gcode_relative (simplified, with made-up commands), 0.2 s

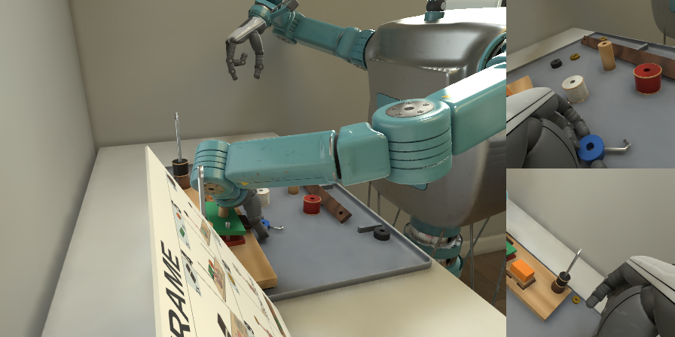R 468 -201 267, -3 19 -98, 99 15 0, 27, tips 15 17 124, 15 76 125, 6 43 74. L 515 94 4, -39 7 -92, 16 99 1, 20, tips 17 -22 106, 17 -70 107, 6 -44 74. Base. Camera 708 698 384, -26 -89 -37, -96 28 -1

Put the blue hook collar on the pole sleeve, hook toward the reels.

T2 G91 G1 X0.2 Y0.2 Z-0.4 A0.0 B0.0 C0.0 S15.6
T2 M100 (index) 0.3 2.7 0.0
